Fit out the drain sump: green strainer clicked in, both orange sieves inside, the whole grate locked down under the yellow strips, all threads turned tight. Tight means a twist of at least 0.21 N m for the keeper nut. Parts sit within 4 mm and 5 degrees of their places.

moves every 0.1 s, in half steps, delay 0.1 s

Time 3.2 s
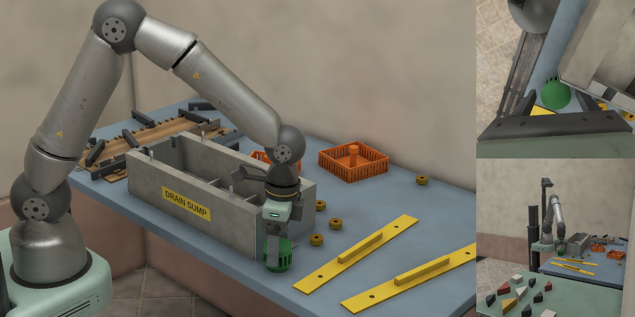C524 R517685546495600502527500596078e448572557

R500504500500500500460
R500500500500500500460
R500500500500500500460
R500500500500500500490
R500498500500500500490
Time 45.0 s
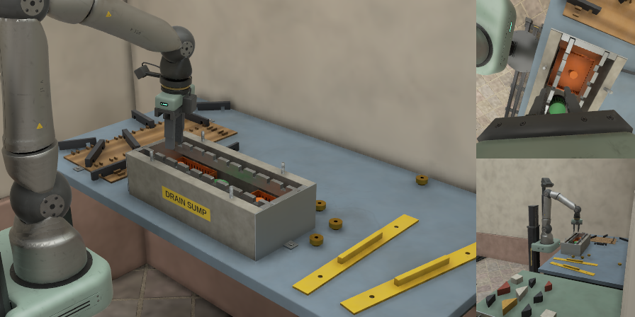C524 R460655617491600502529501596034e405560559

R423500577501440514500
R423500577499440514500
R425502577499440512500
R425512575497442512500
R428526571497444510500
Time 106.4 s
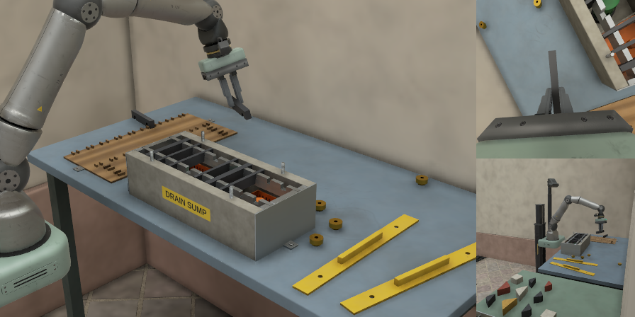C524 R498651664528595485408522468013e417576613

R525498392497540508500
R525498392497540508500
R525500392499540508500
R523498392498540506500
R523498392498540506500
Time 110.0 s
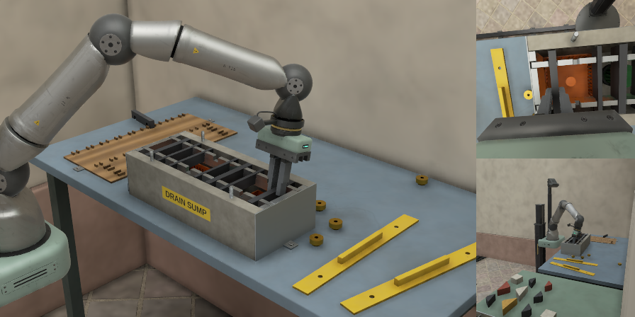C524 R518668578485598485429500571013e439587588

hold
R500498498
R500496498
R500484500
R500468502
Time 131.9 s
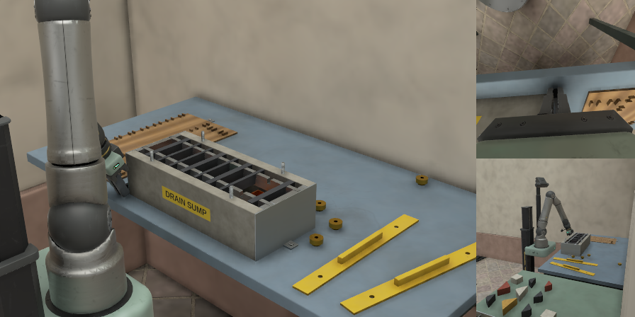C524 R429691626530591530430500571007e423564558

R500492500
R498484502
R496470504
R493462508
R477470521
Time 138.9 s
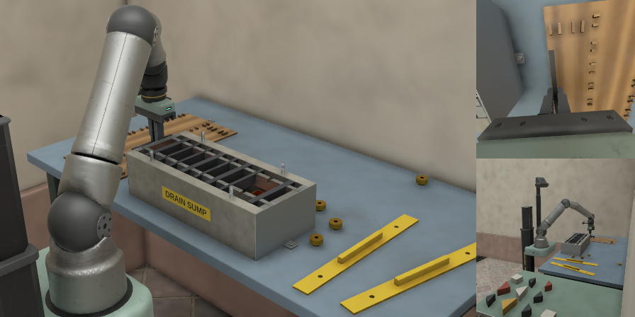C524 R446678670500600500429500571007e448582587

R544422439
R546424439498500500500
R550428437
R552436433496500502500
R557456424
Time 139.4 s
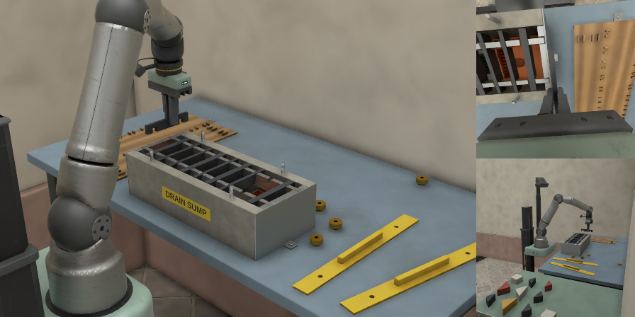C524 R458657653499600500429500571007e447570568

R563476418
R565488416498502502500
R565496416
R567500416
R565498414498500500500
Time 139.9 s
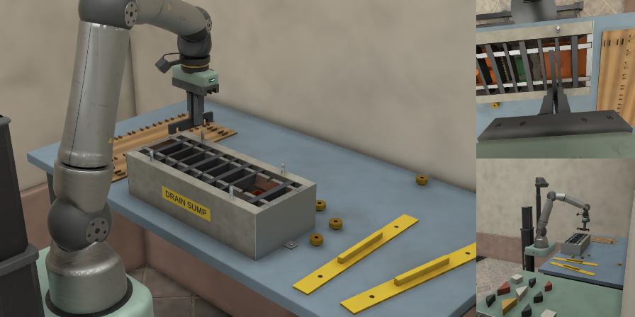C524 R475650631497600498430499571007e443564552

R567498414496500502500
R565498414
R565500416
R565500414498500500500
R567500416
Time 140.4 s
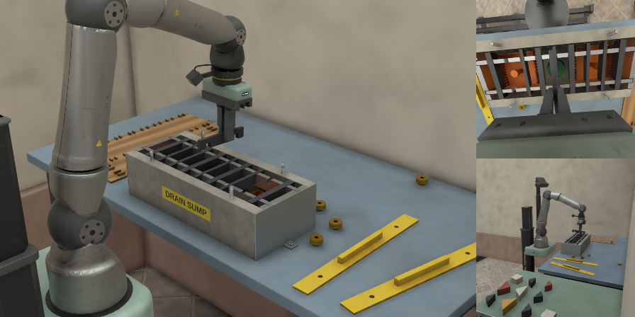C524 R493650607496600497430499571007e440562543

R563500418496500502500
R554504428
R543512445
R524532468
R509550487
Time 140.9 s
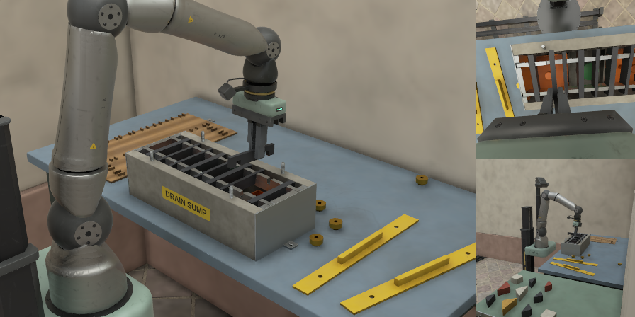C524 R509651587495600495430500571007e442562540

R502544498
R500528500
R500512500
hold
hold
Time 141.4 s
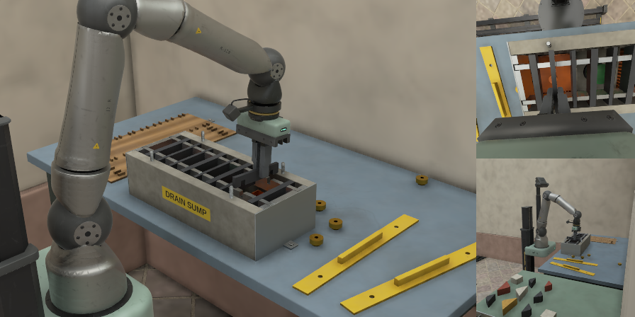C524 R510661585495600495430500571007e446563542

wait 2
R500504502
R500510504
R502512502
R502510502
R502508502
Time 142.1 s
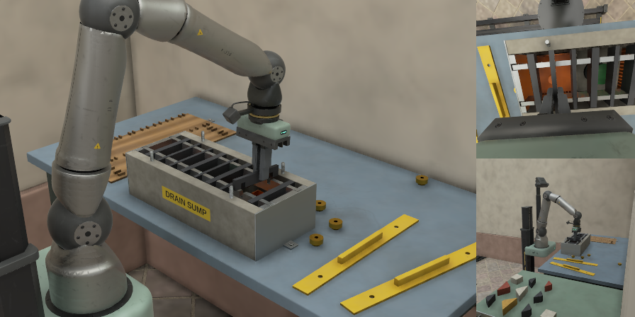C524 R510663585495600495430500571007e447563542

R502508504502500498500
R502512502504500496500
R500516500506500494500
R500524500506500494500
R500526500506500496500
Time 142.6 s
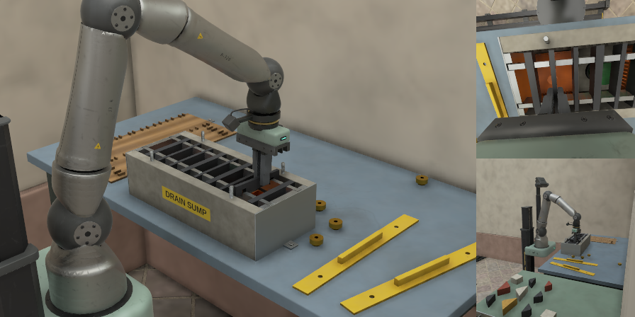C524 R510666586498600498430500571007e447563542

R500516500
R500504500
hold
hold
R500502500500500500514
hold
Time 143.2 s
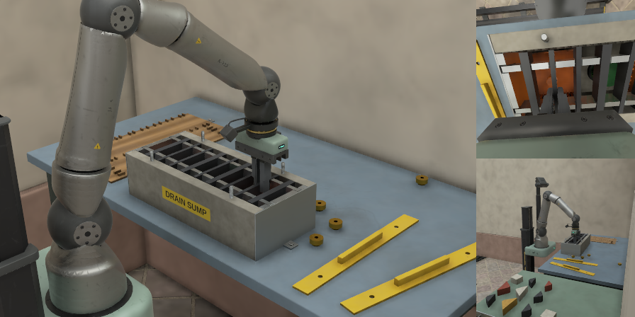C524 R510670586500600500430500571007e447563542

hold
hold
R500492500
R500480500
R502464498
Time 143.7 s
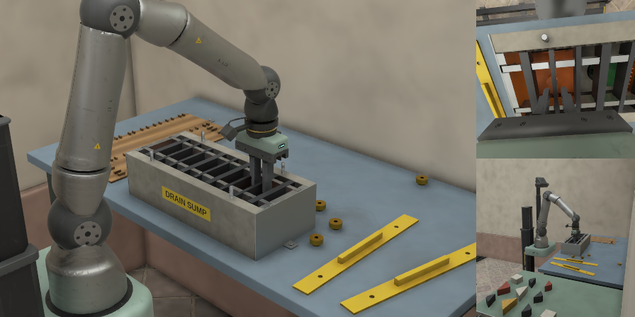C524 R510669586500600500430500571021e447563542

R510452493
R527456482500502500512
R550476467500504500500
R571492455500506500500
R583498447500506500500
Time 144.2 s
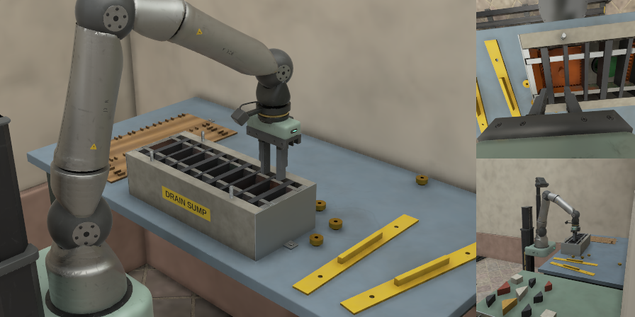C524 R518659580500600500431500573033e445563540

R587500444498506500500e556516496
R589500444498508500500
R588500442500508500500
R587502444500506498500
R587502444500506498500
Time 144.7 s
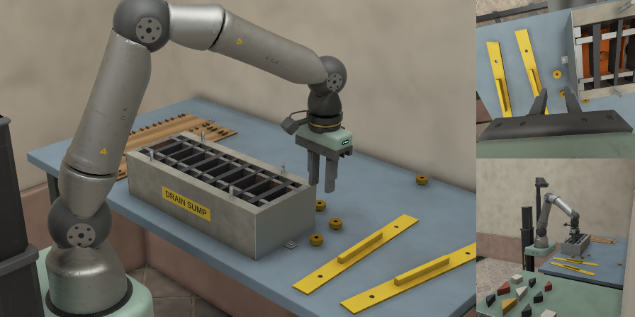C524 R542659565499600500436500577033e460567540

R589500444500506500500
R588500442500508500500
R587502444500508498500
R585506444500506498500
R585518444500506500500
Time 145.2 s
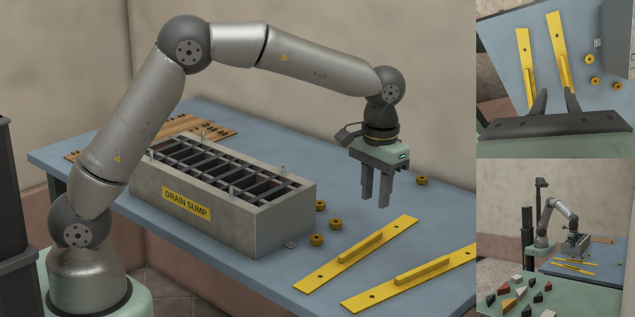C524 R566659549500600500441500581033e478576538

R579536449500506500500
R569558455500506498500
R554570466500504498500
R537576478
R519564489
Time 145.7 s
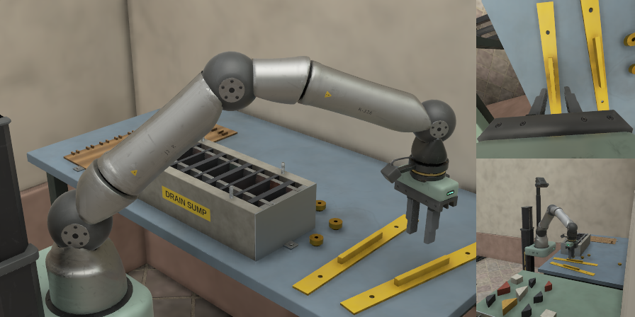C524 R585673537500600500445500584033e496591534

R508540495
R502518498500502500500
R500504500
hold
hold
hold
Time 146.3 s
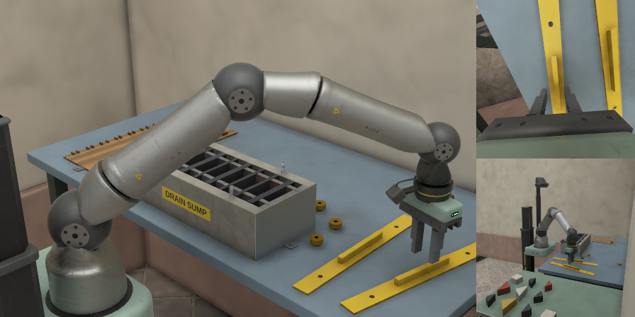C524 R587681536500600500446500584033e500596533

R498506502
R498516502500498498500
R500530502
R500540502
R500538500
R500526500
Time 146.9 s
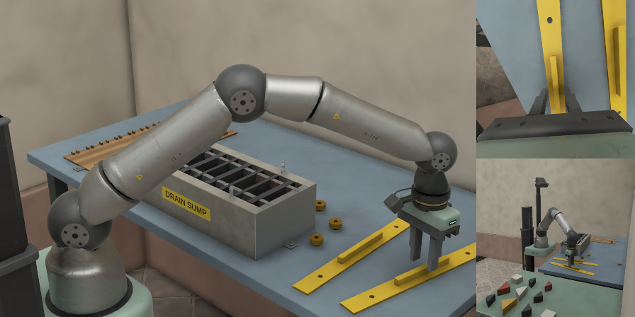C524 R586687536500600500445500584033e501597534

R500514500
hold
hold
R500500500500500500466
hold
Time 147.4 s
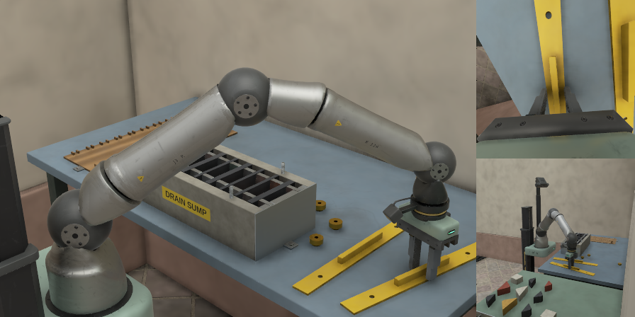C524 R586691536501600500445500584033e502598534

hold
hold
R500498500
R500486500
R496468502500502500500
R489436511500506500500
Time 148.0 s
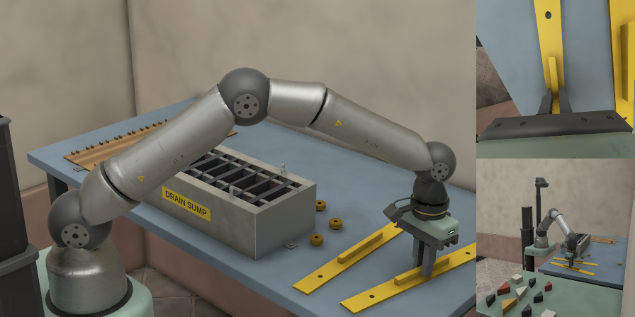C524 R586690536500600500445500584011e502598534

R477412521500510500500
R462406536500516500500
R449414547500522500500
R443420554500524500500
R441422554500526502500
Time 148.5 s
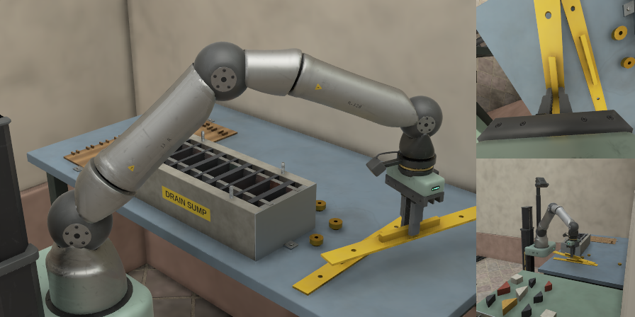C524 R578669544501600500456500590011e491586538

R438432560500528502500
R432446566500530500500
R426468571500534500500
R423486573500536500500
R421496575500534502500
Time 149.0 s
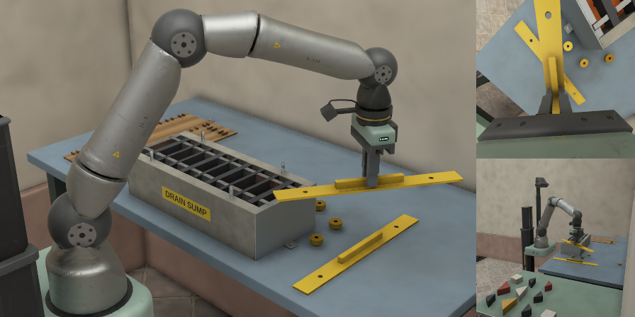C524 R560653561501600500484500599011e474574544

R419496575500534502500
R421498575500536500500
R421498575500536500500
R419498575502536500500
R421498575502536500500
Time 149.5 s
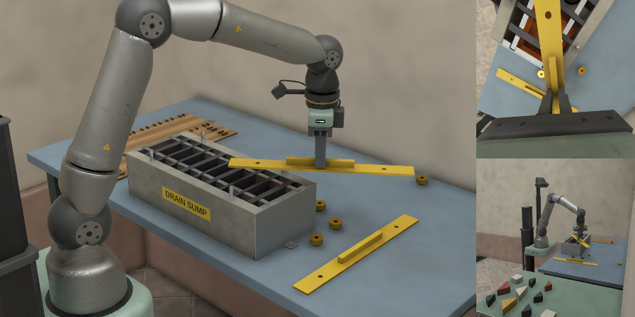C524 R538653582500600499518501598011e459568548

R419498575500536502500
R421500575500536502500
R421498575500536500500
R421498575500536500500
R423498573500534500500
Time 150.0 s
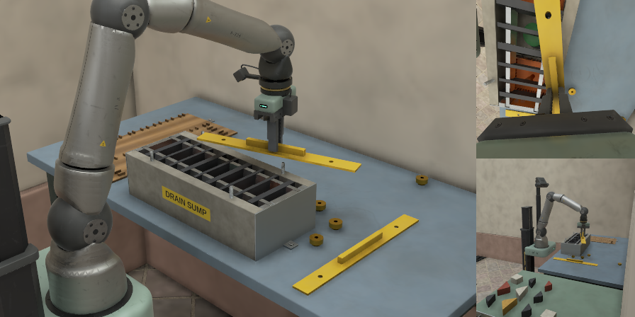C524 R516653603500600500551500586011e449565551

R430498567502530500500
R449502549502524500500
R468504530500514502500
R485506513500506502500
R496504504
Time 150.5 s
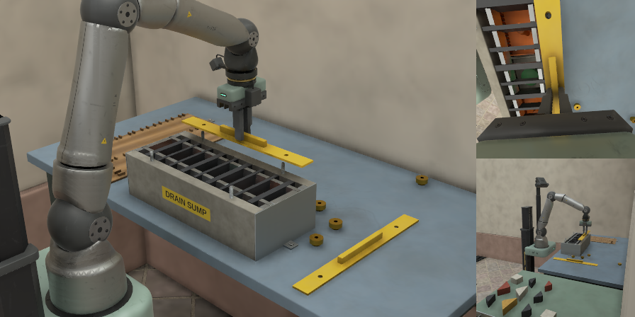C524 R500653618500600500571500571011e444565554

R502502500
hold
hold
hold
R498504498
R496512496
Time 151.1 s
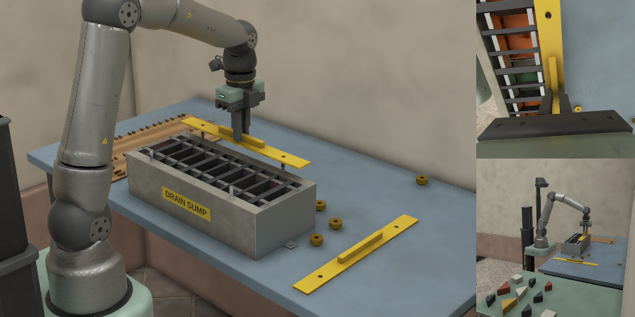C524 R500654619500600500571500570011e445565554

R496512496
R498510496
R502506498
R504504500
R504502502498502500500
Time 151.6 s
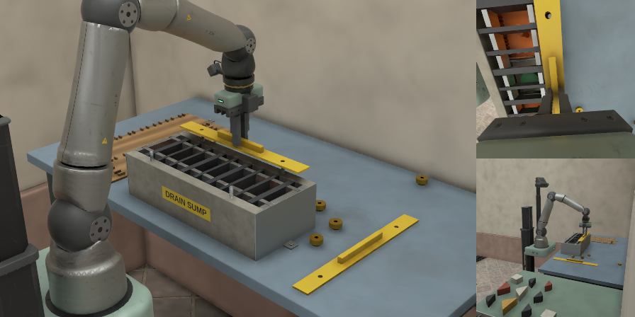C524 R499657618500600500571500571011e445565554

R502500506
R496500504
R494500502
R494498498
R496500496
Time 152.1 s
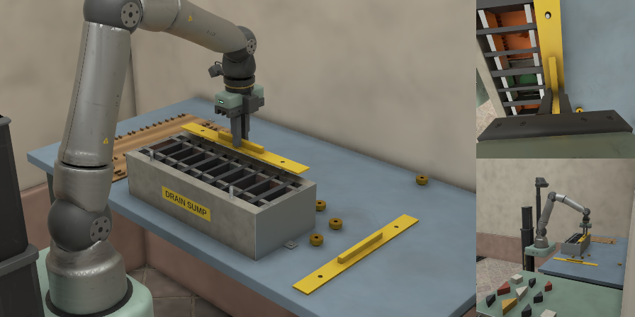C524 R499658619500600499572500570011e445566555

R498508496
R500518500
R500526500
R500528500
R500516500
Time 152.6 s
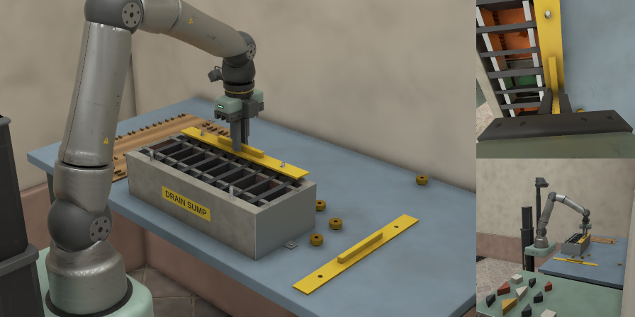C524 R499661619500600499571500570011e446566556

R500504500
hold
hold
R500504500500500500517
hold
hold
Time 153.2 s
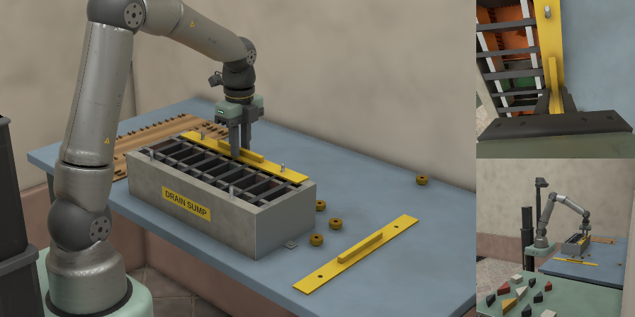C524 R499664619500600499571501570028e446566557

hold
R500490500
R500476500
R506464496500496500500
R511462489500492500500
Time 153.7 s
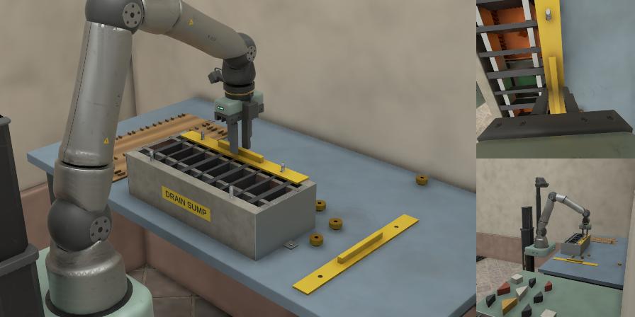C524 R499660619500600499571500570028e446566556

R528470472500480500506
R551486449500462500500
R570496431500450500500
R577500425500444500500
R579500423500442500500
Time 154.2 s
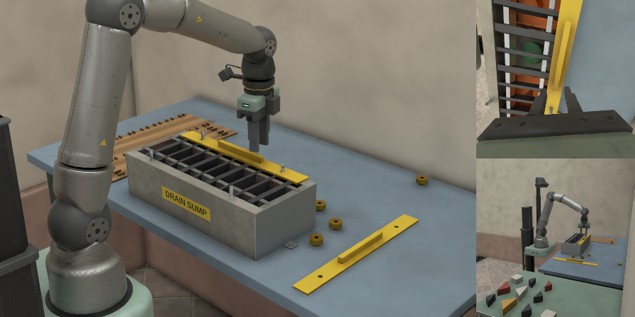C524 R512655606500600500545500589034e447565551

R579500423500440500500
R579500423500440500500
R579502421500440500500e541508483
R579502421500440500500
R579502421500440500500
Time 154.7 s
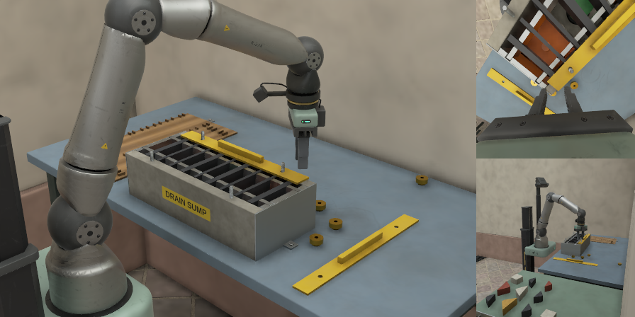C524 R534655584500600500491500600034e456567547

R577512425500442500500
R576528427500444498500
R568550434500450498500
R558568442500456500500
R549580453498464500500
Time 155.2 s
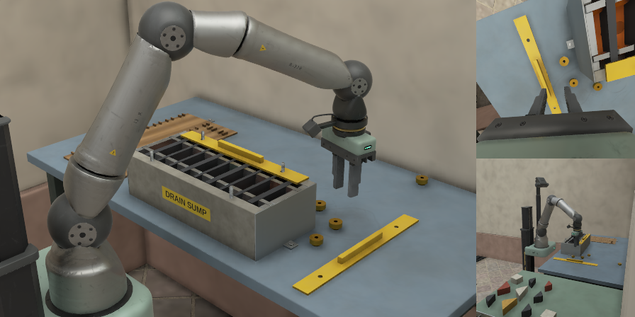C524 R554663565500600501443499582034e470572543

R536586466498474498500
R519570481500484498500
R506542494
R500518500
R500506502
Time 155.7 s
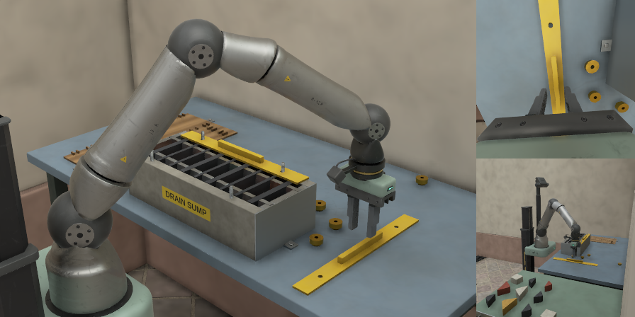C524 R560681558500600500429500571034e482579542

R500502500500500500500
R500500500
hold
R500502500
R500510502
R500522502
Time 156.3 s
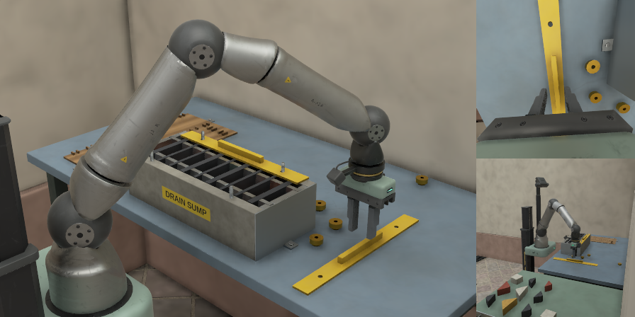C524 R560681558500600500429500571034e482579542

R500536500
R500540500
R500532500
R500520500
hold
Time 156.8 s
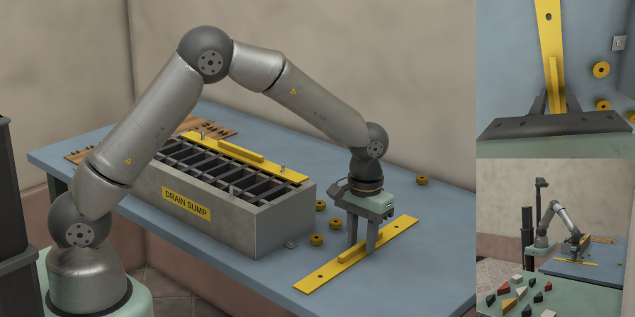C524 R560690558500600500430500571034e486582543

R500500500500500498466
hold
hold
hold
R500494500
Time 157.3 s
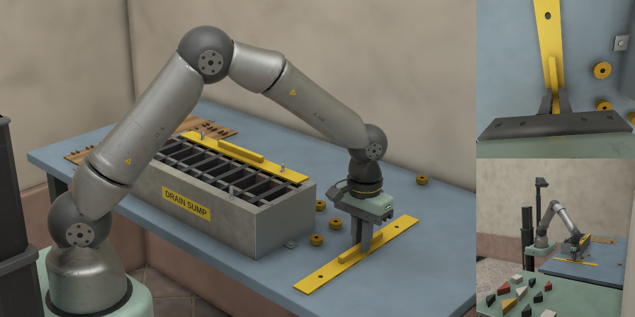C524 R560690558500600500430500571011e486582543

R500482500
R494456502500496500500
R482428507500490500500
R467410512500484500500
R449412519500474500500
